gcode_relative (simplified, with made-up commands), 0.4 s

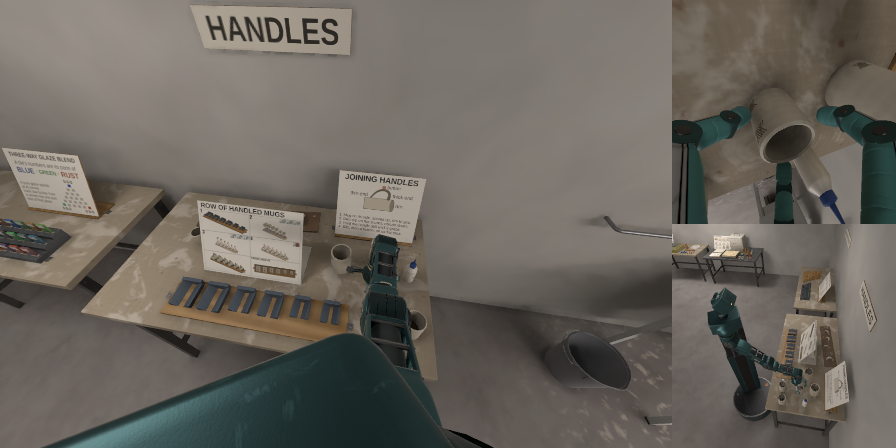R 373 443 65, 38 20 -91, 80 42 42, 76, tips 0 -46 152, 40 23 152, -40 23 152. Base. Head 70 48. Camera 57 75 884, 23 63 -74, 94 -34 0

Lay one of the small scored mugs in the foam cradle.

G91 G1 X0.0 Y0.0 Z0.0 A0.0 B0.0 C0.0 S67.0
M100 (thumb) 0.0 5.3 0.0
M100 (index) -4.4 -2.1 0.0
M100 (middle) 4.4 -2.1 0.0
